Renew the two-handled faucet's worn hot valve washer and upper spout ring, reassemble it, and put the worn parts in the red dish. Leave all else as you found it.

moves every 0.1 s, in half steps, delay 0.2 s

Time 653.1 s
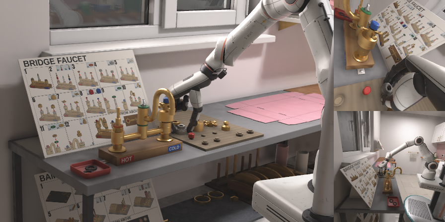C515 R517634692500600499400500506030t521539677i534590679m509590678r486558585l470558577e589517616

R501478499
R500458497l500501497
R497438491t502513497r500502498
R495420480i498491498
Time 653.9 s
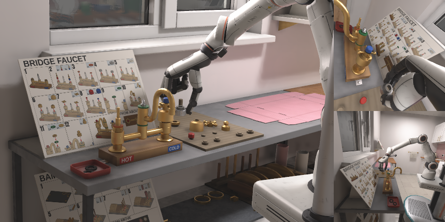C515 R514614687500600500400500506030t522539677i534590679m509590678r486560580l469559572e592511608

R479410451
R469422444
R457444433
R446466422
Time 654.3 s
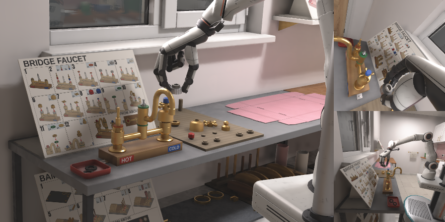C515 R509594677500600500400500506030t522539677i534590679m509590678r486561580l469559572e596506596

R438482419
R435492418
R436498420
R435498418
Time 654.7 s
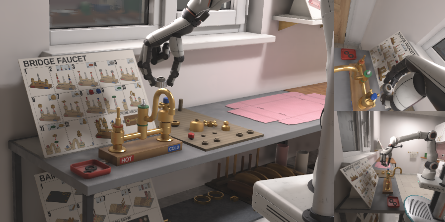C515 R495588659501600500400501506030t522539677i534590679m509590678r486561580l469559572e596503587

R436496420
R436498420
R436498420
R444508429
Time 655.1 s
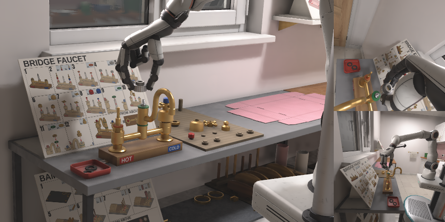C515 R480588642501600500400501506030t522539677i534590679m509590678r486561580l469559572e593503584

R457524445
R477534467
R492532486
R500518497
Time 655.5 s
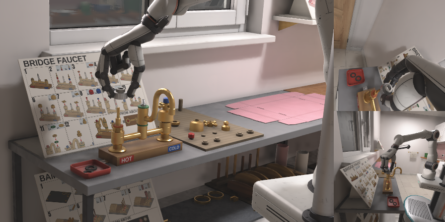C515 R469593630501600500400501506030t522539677i534590679m509590678r486561580l469559572e589504582

R504508502
hold
hold
hold
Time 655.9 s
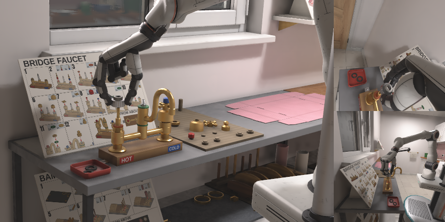C515 R469596630500600500400500506030t522539677i534590679m509590678r486561580l469559572e588504583

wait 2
R503500497
R504502496
R504504499
R503506500
R503508500
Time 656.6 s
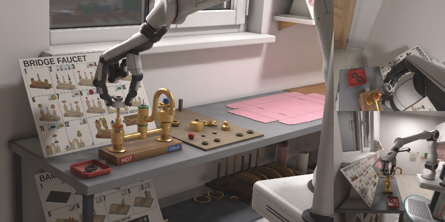C515 R469597629500600500400500506030t522539677i534590679m509590678r486561580l469559572e589504583

R501508499
R503508500
R504508499
R503508500
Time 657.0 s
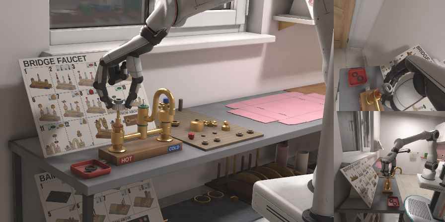C515 R469599629500600500400500506030t522539677i534590679m509590678r486561580l469559572e588504583

R501508499
R501508499
R503508500
R503508500
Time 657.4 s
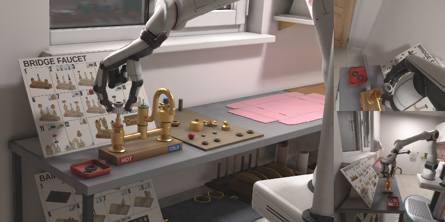C515 R469601629500600500400500506030t522539677i534590679m509590678r486561580l469559572e588504583

R503508500
R501508499
R501508499
R503508500
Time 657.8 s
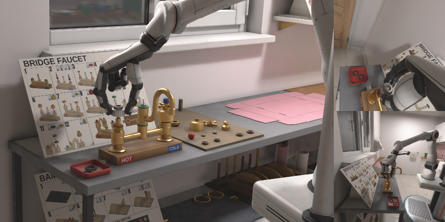C515 R469603630500600500400500506030t522539677i534590679m509590678r486561580l469559572e587505584

R504508499
R504508499
R501506499
R500506500
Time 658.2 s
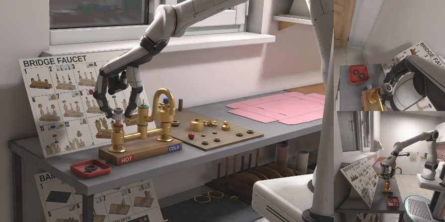C515 R469606629500600500400500506030t522539677i534590679m509590678r486561580l469559572e586505584

R503508500
R503506500
R503504500
R501504499
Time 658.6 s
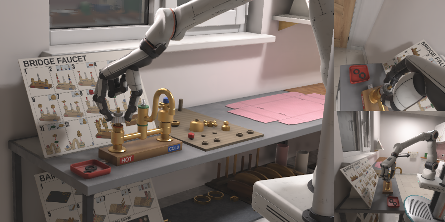C515 R469608629500600500400500506030t522539677i534590679m509590678r486561580l469559572e586505584

R503504497
R503504500
R503504500
R503504500
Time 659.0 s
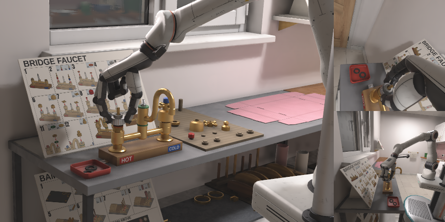C515 R469609629500600500400500506030t522539677i534590679m509590678r486561580l469559572e585506585

R501504499
R503504500t501514497i498490497m500496499
R503504500
R503502500
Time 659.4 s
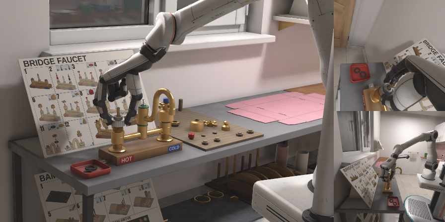C515 R469611629500600500400500506030t522539677i534590679m509590678r486561580l469559572e585506585

R501502499
R501504499
R501504499
R503500500
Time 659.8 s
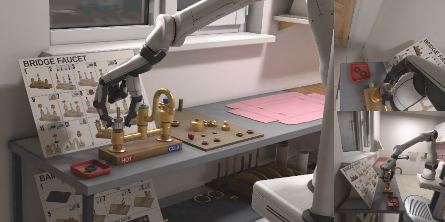C515 R469612630500600500400500506030t521539677i534590679m509590678r486561580l469559572e584506585

hold
hold
R504498502500514500500
R506498500500530500500
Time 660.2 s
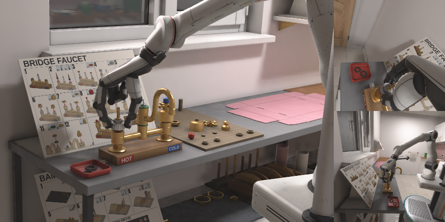C515 R469613629500600500400500506030t521539677i534590679m509590678r486561580l469559572e584506585

R506498500501536499500
R506500500501534499500
R504500499501534499500
R504500499501534499500
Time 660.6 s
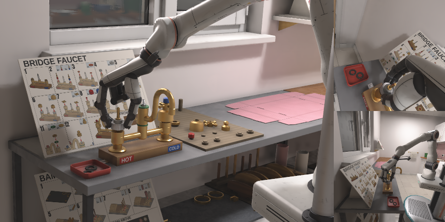C515 R470613629500600499404500529030t522540677i534591679m509591678r486561580l469559572e586505582

R504500499501534499500
R504500499501534499500
R506500500501536499500
R506500500501540499500
